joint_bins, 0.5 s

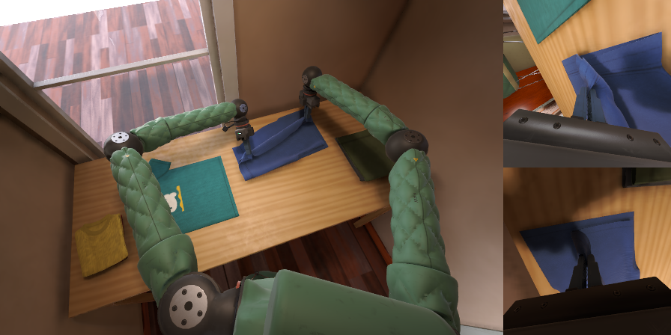R joints 88 12 -100 53 -82 94 -82, 969 -37 94, -22 -12 -97, -81 -53 25, 5. L joints 86 46 -102 91 127 -89 127, 720 229 66, -60 -32 -73, 79 -15 -59, 4. Torso joints 655. Base. Camera 138 126 1001, 47 7 -88, 15 -99 0

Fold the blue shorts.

120 117 127 105 124 121 117 15 122 124 128 117 129 126 120 0 128 128 128 128
